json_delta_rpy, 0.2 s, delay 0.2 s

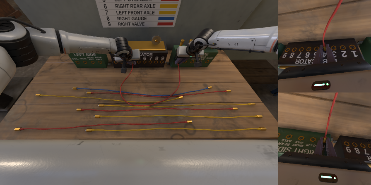R 674 -264 66, 49 2 -87, -1 100 2, 14. L 667 45 66, 58 -11 -81, 2 99 -12, 14. Base. Head 0 57. Camera 140 0 518, 54 0 -84, 0 -100 0

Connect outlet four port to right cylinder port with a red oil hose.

{"right": {"grip": 0.19}, "left": {"grip": 0.23}}
